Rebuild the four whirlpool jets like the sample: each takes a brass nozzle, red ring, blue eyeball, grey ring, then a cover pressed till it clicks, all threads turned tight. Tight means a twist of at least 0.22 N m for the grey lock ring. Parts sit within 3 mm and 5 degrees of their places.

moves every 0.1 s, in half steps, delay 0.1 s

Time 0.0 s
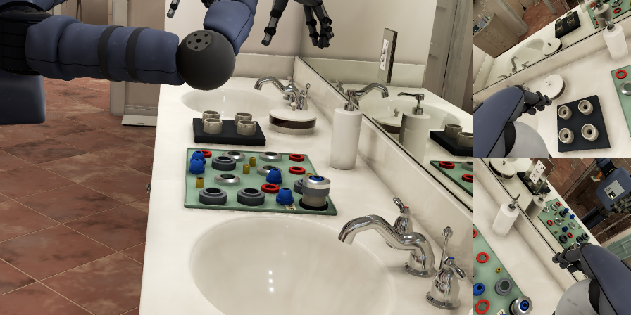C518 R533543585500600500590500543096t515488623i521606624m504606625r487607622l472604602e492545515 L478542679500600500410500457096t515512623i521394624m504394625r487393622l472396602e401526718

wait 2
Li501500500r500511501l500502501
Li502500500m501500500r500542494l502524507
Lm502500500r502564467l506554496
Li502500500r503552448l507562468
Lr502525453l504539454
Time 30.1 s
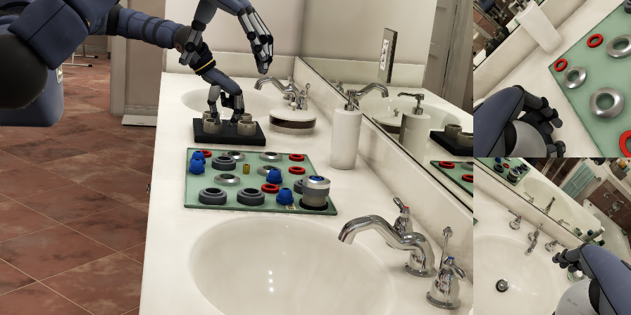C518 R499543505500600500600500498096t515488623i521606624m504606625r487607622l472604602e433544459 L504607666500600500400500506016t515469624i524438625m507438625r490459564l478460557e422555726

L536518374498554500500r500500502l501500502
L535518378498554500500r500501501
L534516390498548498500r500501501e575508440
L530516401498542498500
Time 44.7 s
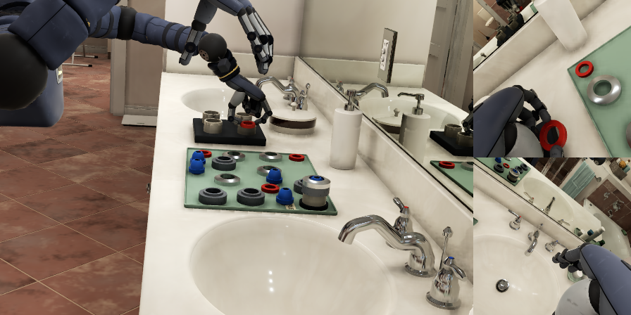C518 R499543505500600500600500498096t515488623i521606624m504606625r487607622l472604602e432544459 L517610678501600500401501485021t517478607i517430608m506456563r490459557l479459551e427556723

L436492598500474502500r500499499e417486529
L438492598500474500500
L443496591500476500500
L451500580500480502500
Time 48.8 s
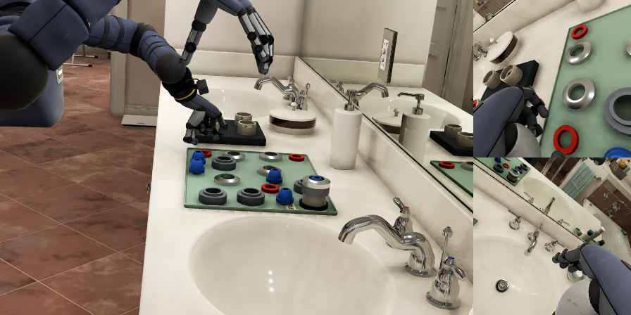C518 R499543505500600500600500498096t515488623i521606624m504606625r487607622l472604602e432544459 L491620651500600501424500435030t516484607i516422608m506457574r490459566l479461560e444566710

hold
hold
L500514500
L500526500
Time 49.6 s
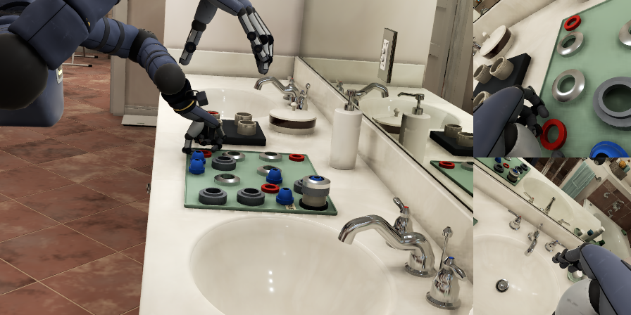C518 R499543505500600500600500498096t515488623i521606624m504606625r487607622l472604602e432544459 L491625650499600500424500435030t516484607i516422608m506457574r490459566l479461560e444569709

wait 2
Lt500497499i500504500
Lt500496499
Li501505500
Lt501495500i501505500
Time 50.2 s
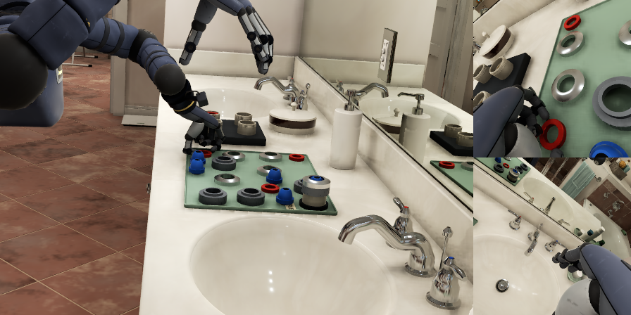C518 R499543505500600500600500498096t515488623i521606624m504606625r487607622l472604602e432544459 L491625650500600500424500435026t516482606i516425608m506457574r490459566l479461560e444570709

Li501505500
Li500505500
Lt500502500i500501500
Lt500499499i500503498m500500499r500500499l500500499
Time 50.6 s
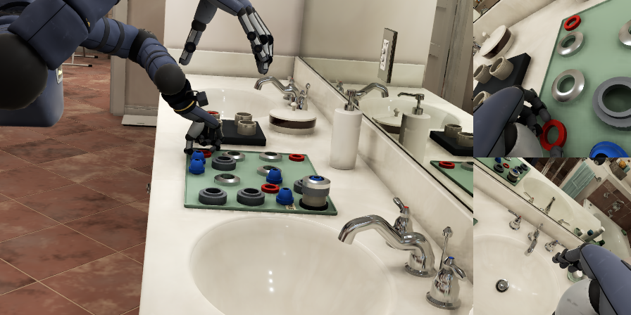C518 R499543505500600500600500498096t515488623i521606624m504606625r487607622l472604602e432544459 L491625650500600500424500435021t517479607i517429608m506457574r490459566l479461560e444570709

Lt500496499i501505498m500500497r500500497l501500497
Lt500494498i501505498
L500498502i501507498m500500497r500500497
L501488504t500494498i501506498m500500497r500500497l501500497
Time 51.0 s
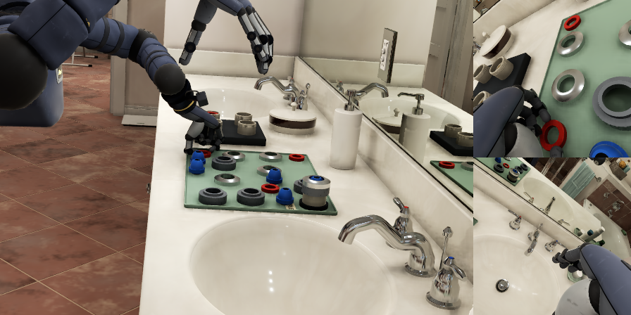C518 R499543505500600500600500498096t515488623i521606624m504606625r487607622l472604602e432544459 L491625650500600500424500435021t517479607i517430608m506456572r490459563l479461557e444570709

L505476511t500497499i501505499m500500497
L510464528500504498500i501504499m500500497r500500497
L517456549500508498500m500500497r500499498l500499499
L526456572498512500500e449454549
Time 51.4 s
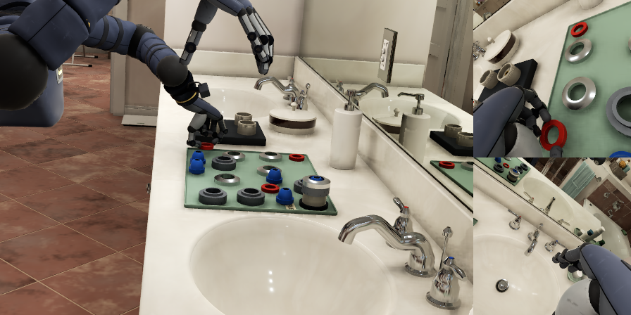C518 R499543505500600500600500498096t515488623i521606624m504606625r487607622l472604602e432544459 L493619654500600500423501437021t517479607i517429608m506456568r490460560l479461554e442567711

L535462594498512500500t500498499e436454552
L540468605500514500500
L542474607500514500500
L542480607500514500500t500497498i500505498
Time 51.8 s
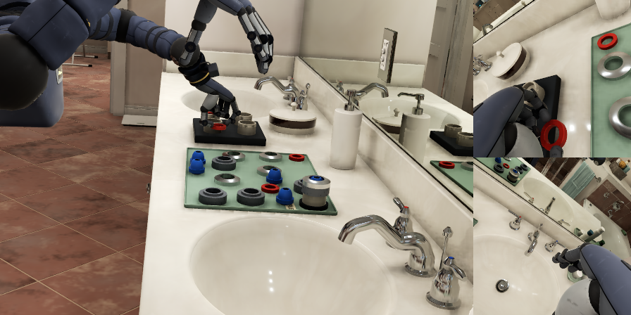C518 R499543505500600500600500498096t515488623i521606624m504606625r487607622l472604602e433544459 L501612674500600500417500445021t517479607i517429608m506456566r490459559l479460554e429558722

L540482606500514500500m500499499r499499499l500499499
L540486606500512498500t500496498i501506498m500499498r499499498
L540490606500512498500t499495498i501507498l500499498e470484512
L539496598500512500500i501508497m500500498r500499498
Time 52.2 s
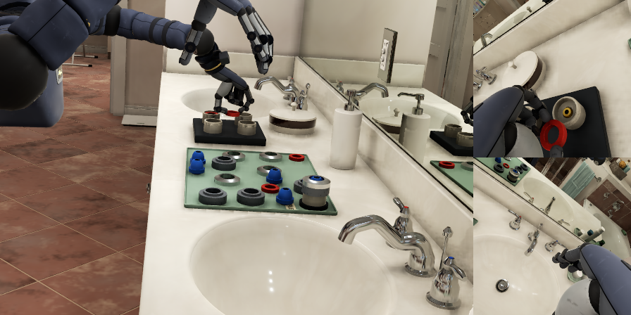C518 R499543505500600500600500498096t515488623i521606624m504606625r487607622l472604602e433544459 L509609697500600500412500453021t517478607i517429608m506455565r490458558l479459553e418555727

L534498588500512500500t500494498r500499498
L525504568502510498500l500500499
L517508549502506498500m500499499
L509506523
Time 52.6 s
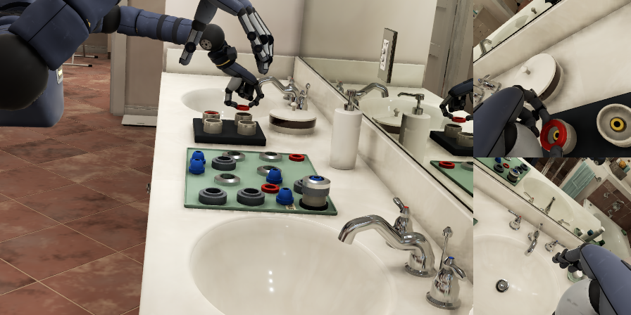C518 R499543505500600500600500498096t515488623i521606624m504606625r487607622l472604602e433544459 L516609715500600500408500460021t517478607i517429608m506456563r490457556l478459551e416554728

Lt499495498
Lt500497499i501505499
Lt500498499m500501502r500500501l501500501
L500502500t500498499m500501503r500501502l501500502
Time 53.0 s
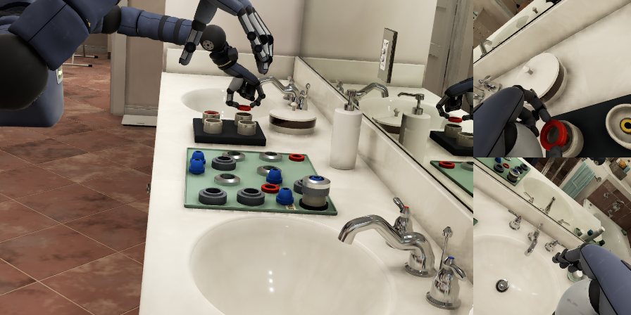C518 R499543505500600500600500498096t515488623i521606624m504606625r487607622l472604602e433544459 L517609716500600500408500460022t516478607i517429608m506455563r490457556l478459551e416554728

L500510502l501501502
L502518500r500501502
L502520500
L502516498
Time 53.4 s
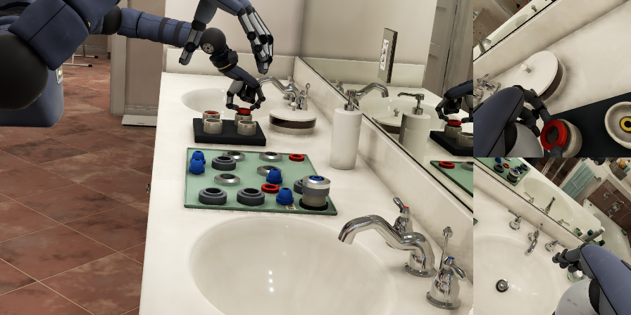C518 R499543505500600500600500498096t515488623i521606624m504606625r487607622l472604602e433544459 L517612717500600500408500460021t517479607i517429609m506456566r490458559l479460553e416555728

L500510500
L500506500
hold
hold
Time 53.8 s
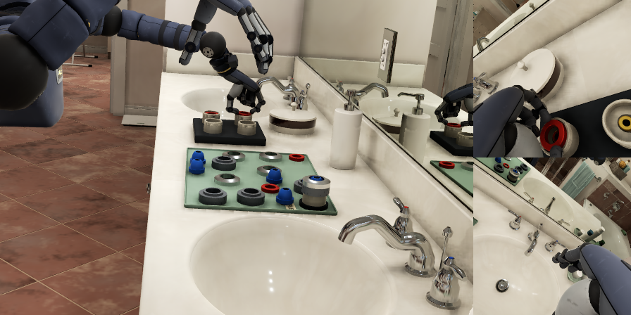C518 R499543505500600500600500498096t515488623i521606624m504606625r487607622l472604602e433544459 L517614717500600500408500460021t517479607i517429609m506456566r490459559l479460553e417555727

hold
Lt499499499i500502499
L498500500500502500500t500501500i500501500
Lt500502500i500498500
L500500500t500503500i500497500
L500500500500502500500t500504500i500495500
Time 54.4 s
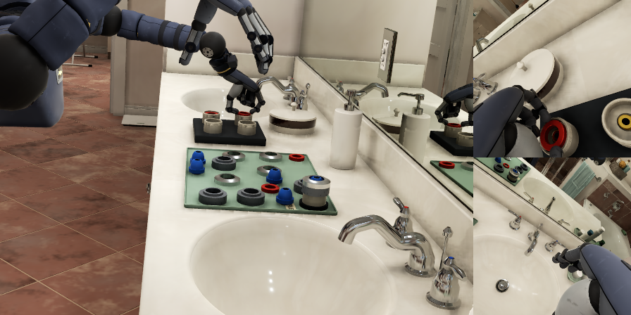C518 R499543505500600500600500498096t515488623i521606624m504606625r487607622l472604602e433544459 L517614717500600500408500461022t516479607i517430609m506456566r490459559l479460553e416555728

L500500498t499505501i499493500m500500502r500500502l500500502
L502494484t499503500i499495499m500501505r500502503l500501504
L503486462500502500500t500501500m500500506r500502503
L507484436500506500500m500500505r500502503l500501504
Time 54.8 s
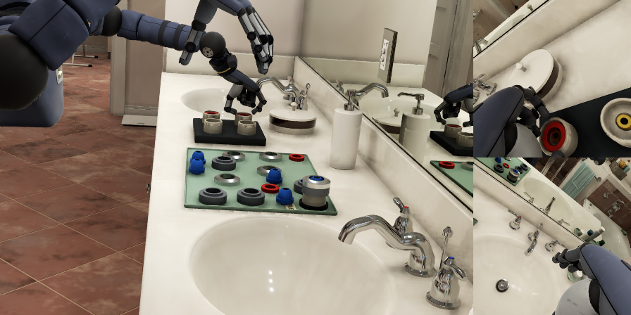C518 R499543505500600500600500498096t515488623i521606624m504606625r487607622l472604602e433544459 L517613715500600500408500462030t516484607i516422608m506456568r490459561l478460555e417555727

L510488415500510500500m500500504r500500502l500500502e530494490
L511492394500512500500r500500502
L512496383500514500500r500500502l501500501
L511500376500516500500r500500502
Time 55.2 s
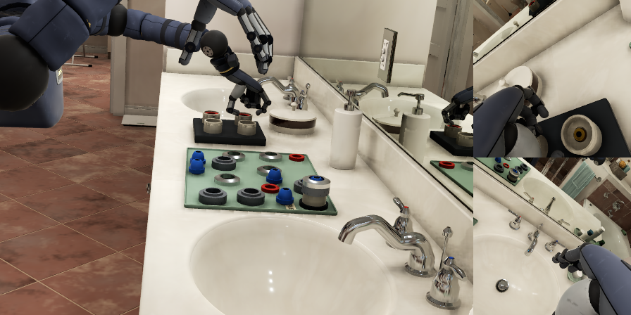C518 R499543505500600500600500498096t515488623i521606624m504606625r487607622l472604602e433545459 L519611698500600500405500468030t516484607i516422608m506456574r490461564l478461559e423555725

L511500376500516500500
L511500376498514502500r500499501e564508460
L513502377498514502500e567506455
L513506377500514500500e568508449
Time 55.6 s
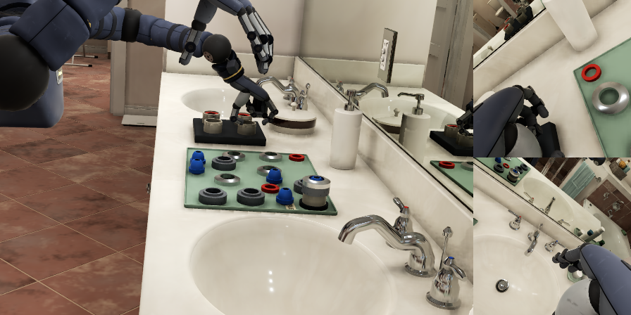C518 R499543505500600500600500498096t515488623i521606624m504606625r487607622l472604602e433544459 L522611671500600500402500479030t516484607i516422608m506456574r490460566l479461559e435557718

L513506377500516500500e566508445
L511504378500516500500e565506438
L511506378500514500500e562508434
L513508379500514498500e561512424
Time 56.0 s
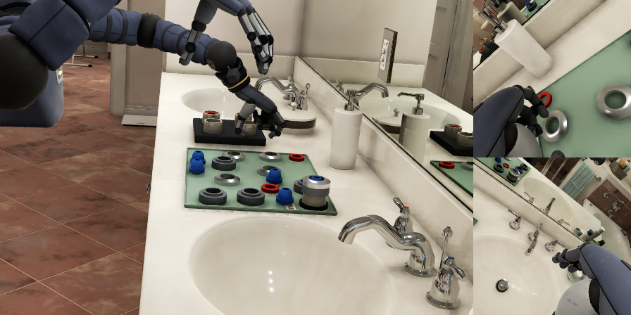C518 R499543505500600500600500498096t515488623i521606624m504606625r487607622l472604602e433544459 L524612645500600500401500490030t516484607i516422608m506456574r490460566l479461559e450559706

L513510377500514500500e555512421
L511512376500516500500e550512418
L511514380498516500500e544512415
L509518390498514500500e536514418
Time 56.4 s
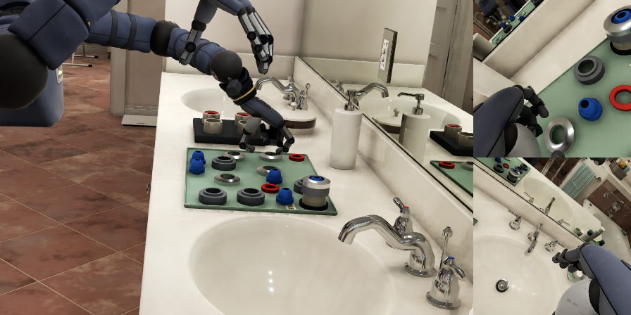C518 R499543505500600500600500498096t515488623i521606624m504606625r487607622l472604602e432544459 L527614618500600500400500501030t516484607i516422608m506456574r490460566l479461559e462561689

L509520404500512498500e529514421
L506524428500508498500e518514440
L504524454498506500500
L503514478498504500500
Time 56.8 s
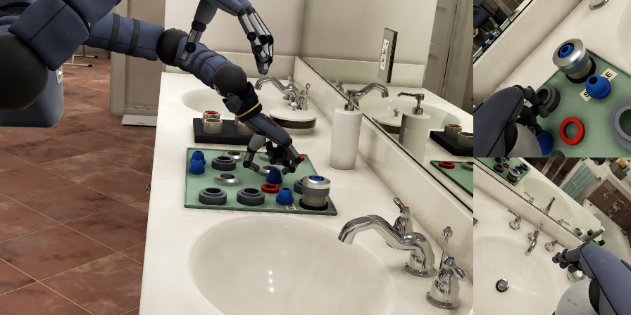C518 R499543505500600500600500498096t515488623i521606624m504606625r487607622l472604602e433544459 L529618597500600501400500510030t516484607i516422608m506456574r490460566l479461559e469564673

hold
hold
hold
L498514500
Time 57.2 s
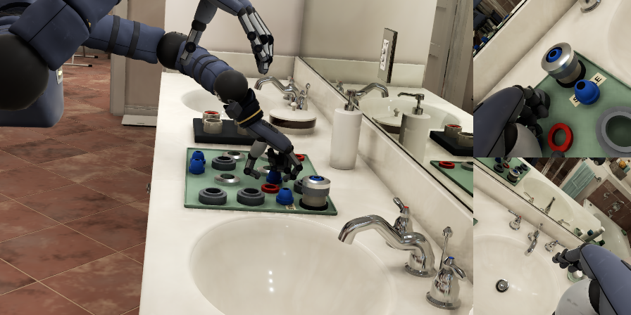C518 R499543505500600500600500498096t515488623i521606624m504606625r487607622l472604602e433544459 L530620594500600500401500512030t516484607i516422608m506456574r490460566l479461559e469565670

L498526500
L500526502
L500518502
hold
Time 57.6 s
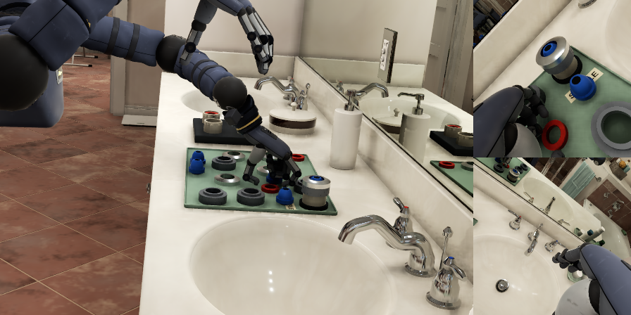C518 R499543505500600500600500498096t515488623i521606624m504606625r487607622l472604602e433544459 L529624594500600500401500512030t516484607i516422608m506456574r490460566l479461559e469567670

L500502500
hold
hold
Lt500497499i500504500
Lt500496499i500505500
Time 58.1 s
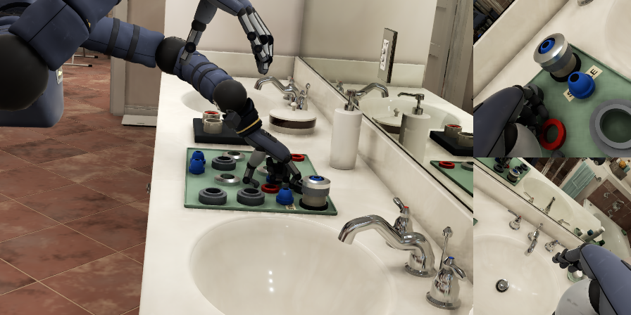C518 R499543505500600500600500498096t515488623i521606624m504606625r487607622l472604602e433544459 L530626594500600500401500511030t516484607i516422608m506456574r490460566l479461559e469568670

Lt501495499i501505500
Lt501495500i501505500
Li501505500
Li500505500
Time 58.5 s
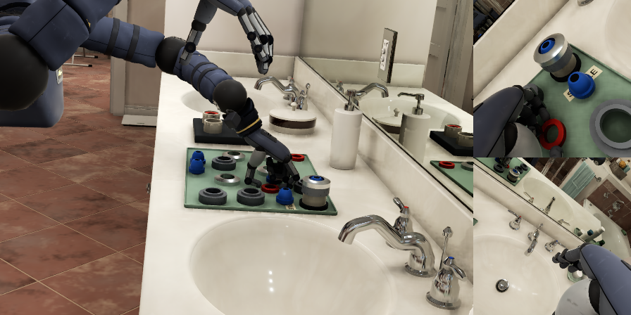C518 R499543505500600500600500498096t515488623i521606624m504606625r487607622l472604602e433544459 L529625594500600500401500512021t517479606i517428608m506456574r490460566l479461559e469568670

Lt499502500i500501500
Lt499500499i500503498m500500499r500500499l500500499
L500500502t500498499m500500497r500500497l500500498
L499488504t500496500i500504499l500500497
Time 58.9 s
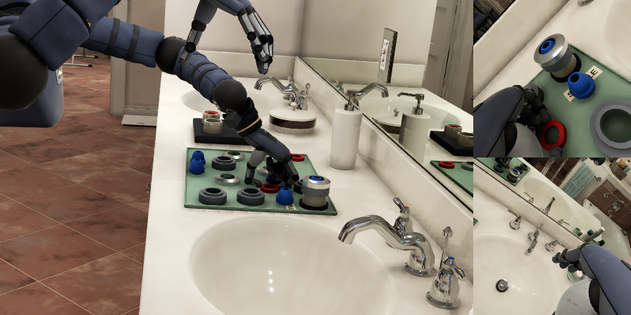C518 R499543505500600500600500498096t515488623i521606624m504606625r487607622l472604602e433544459 L529625594500600500401500512021t516479606i517430607m506456573r490460565l479461559e469568670

L497470508500498500500t500496499m500500497r500500497
L491452523500496500500t500496499i501506499m500500497r500500497l501500498
L484442544500492500500t500494498i501507498m500500497r500500497l501499498
L475444575500488500500t500494498i501508497m500500497r500500497l501499498e482464568
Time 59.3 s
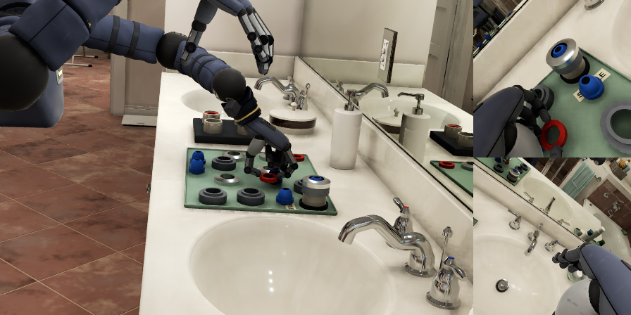C518 R499543505500600500600500498096t515488623i521606624m504606625r487607622l472604602e433544459 L528618598500600500400500509020t517478607i517430608m506456569r490460562l479461556e468566673

L466452600500488500500e470466587
L460464614500486500500m500500497r500499497l500500498e457478595
L459476618500486502500e447486594
L459484620500486502500m500500497l500500498e437490592
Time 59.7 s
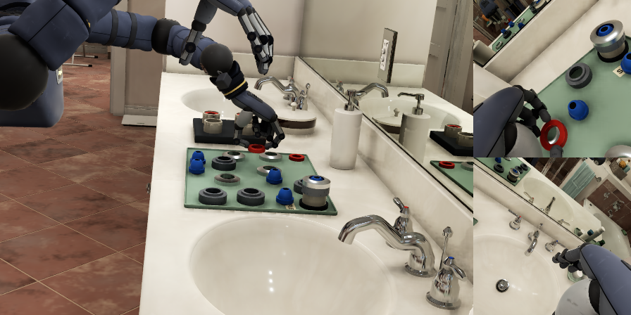C518 R499543505500600500600500498096t515488623i521606624m504606625r487607622l472604602e433544459 L521609619501600500400501499020t517478607i517430608m506456566r491460559l479460553e462559690

L459490620502486502500e429492589
L457494619502486500500m500499498r499499499l500499499e422490584
L459496620500486500500e414490579
L459498620500486502500e409488572
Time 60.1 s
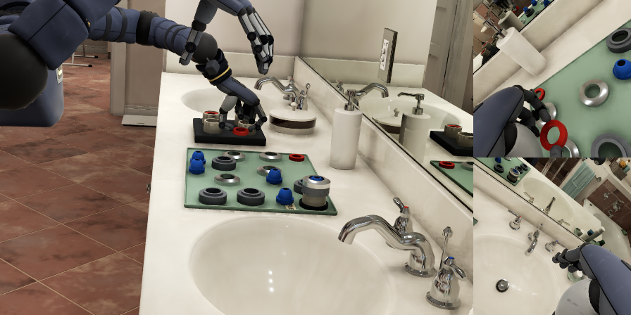C518 R499543505500600500600500498096t515488623i521606624m504606625r487607622l472604602e432544459 L512607645501600500401501489021t517478607i517430608m506456563r490459557l479459552e447557710

L459502620500486502500r500499499l500499499e404492563
L459502620500486500500e399488557
L459504618500488500500
L463506608502488500500
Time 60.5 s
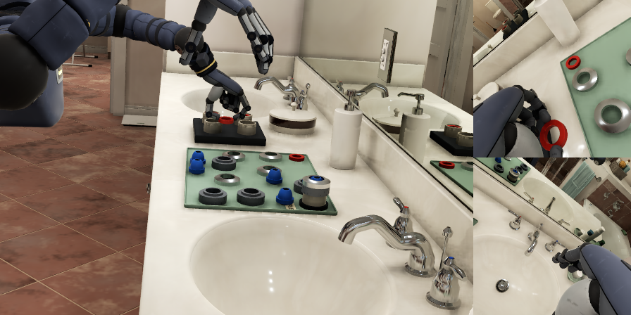C518 R499543505500600500600500498096t515488623i521606624m504606625r487607622l472604602e432544459 L503607671500600500402500479021t517478607i517430608m506455563r490458556l478458551e426555724

L467508594502488502500
L474510573500490502500
L482510554500494500500
L492506529
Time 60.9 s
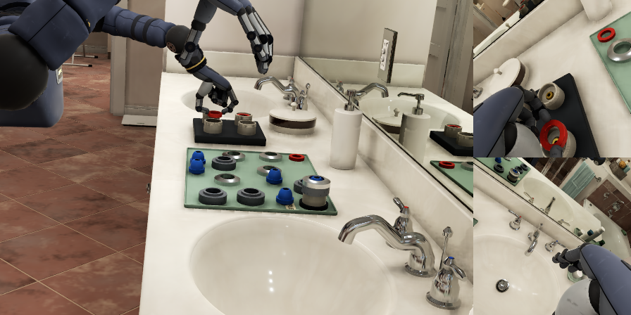C518 R499543505500600500600500498096t515488623i521606624m504606625r487607622l472604602e433544459 L496609689500600500404500471021t517478607i517430608m506455563r490458556l478458551e408554730

hold
L500500500
hold
L500502500
L500510500
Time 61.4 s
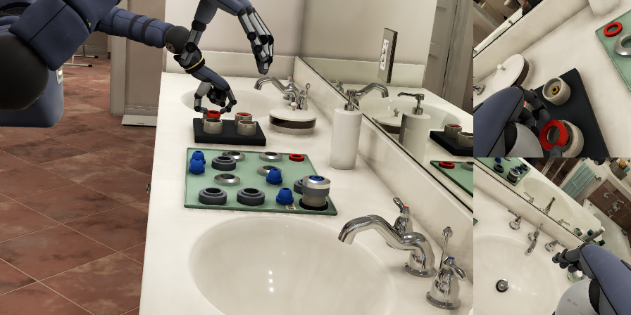C518 R499543505500600500600500498096t515488623i521606624m504606625r487607622l472604602e433544459 L496609692500600500404500471021t517478607i517430608m506455563r490458556l478458551e405553730

L502518500
L502520500
L502516500
L500510500
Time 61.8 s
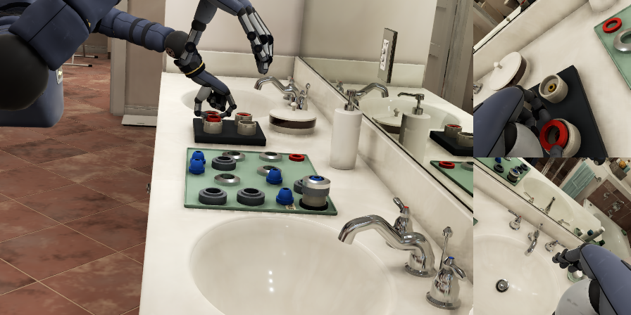C518 R499543505500600500600500498096t515488623i521606624m504606625r487607622l472604602e433544459 L496613692500600500404500471021t517478607i517430608m506455563r490458556l478458551e406554730

L500506500
hold
hold
hold
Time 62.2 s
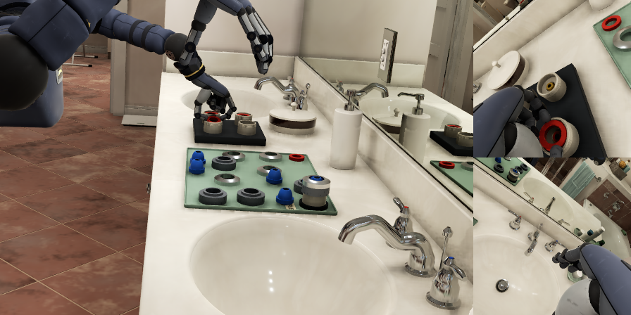C518 R499543505500600500600500498096t515488623i521606624m504606625r487607622l472604602e433544459 L496614692500600500404500471021t517478607i517430608m506455563r490458556l478458551e406555730

Lt500497499i501504499
Lt499500500i500501500
Lt500502500i500498500
L500500500500502500500t500503500i500497500
Lt499504500i499494500m500500501
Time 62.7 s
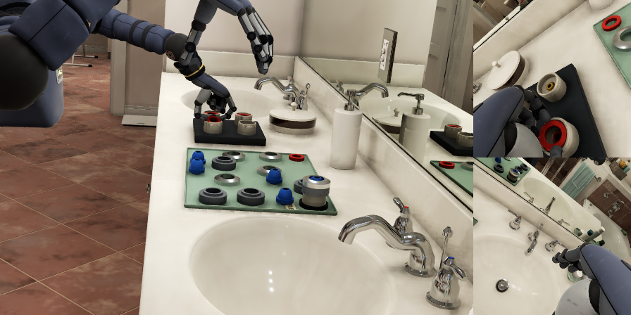C518 R499543505500600500600500498096t515488623i521606624m504606625r487607622l472604602e433544459 L496614692500600500404500471021t517479607i517430608m506455563r490458556l478458551e406555730

L502498498t499505500i499493500m500501505r500502503l500501501
L511492491t499503500m500500506r500502506l501502505
L527486482500498500500m500500506r500501505l500502504
L549488468500490500500m500500506r500500503l500500504e565504483
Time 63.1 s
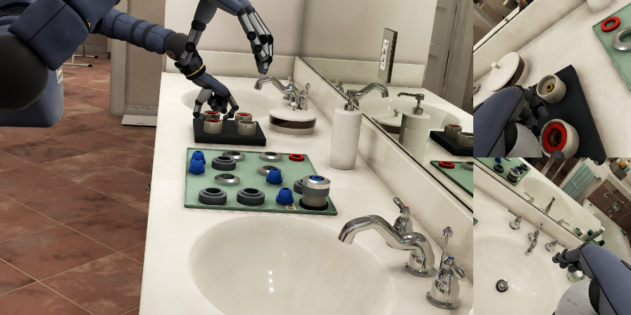C518 R499543505500600500600500498096t515488623i521606624m504606625r487607622l472604602e433544459 L497613691500600500404500472030t516484607i516423608m506456567r490460559l478459552e407555730

L567496457500480500500m500501505r500500502l500501504e591506472
L582506445500474500500r500500502l501501504
L591512440500472500500r500500502
L594514436500472500500r500500502
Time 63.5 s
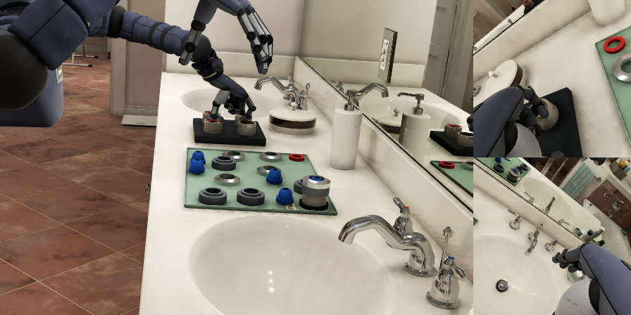C518 R499543505500600500600500498096t515488623i521606624m504606625r487607622l472604602e433544459 L510612683500600500408500460030t516484607i516422608m506457573r490460563l478461558e425557724

L594514436502472498500r500500502
L594516436502472498500r500500502e603510409
L591518438500472500500
L587516443500474498500
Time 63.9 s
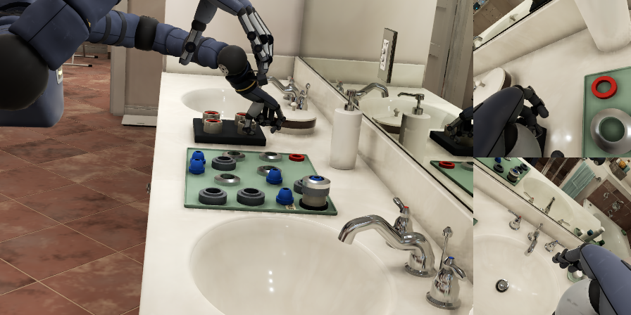C518 R499543505500600500600500498096t515488623i521606624m504606625r487607622l472604602e433544459 L531616669500600500419500441030t516484607i516422608m506457574r490460565l479461559e449561707

L576518450500476498500
L558516464500482498500
L540514475500486498500
L520508489
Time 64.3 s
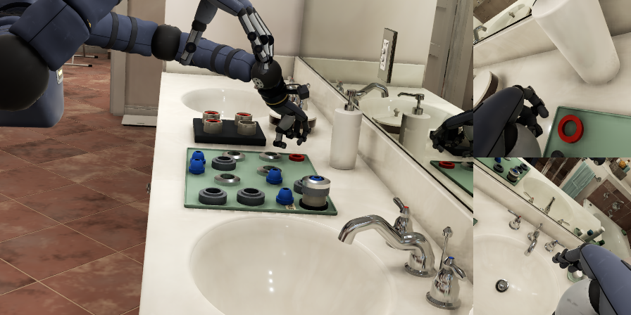C518 R499543505500600500600500498096t515488623i521606624m504606625r487607622l472604602e433544459 L547619658500600500430500428030t516484607i516422608m506457574r490460566l479461559e463563687

L506502497
hold
L500500502500500500500
hold
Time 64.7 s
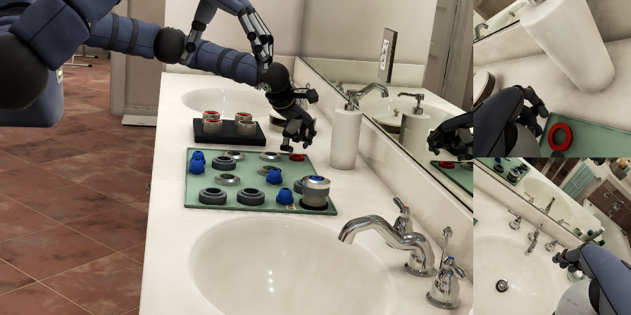C518 R499543505500600500600500498096t515488623i521606624m504606625r487607622l472604602e433544459 L550620656500600500433500426030t516484607i516422608m506457574r490460566l479461559e465564683

L500502500
L500514500
L500524500
L500524500
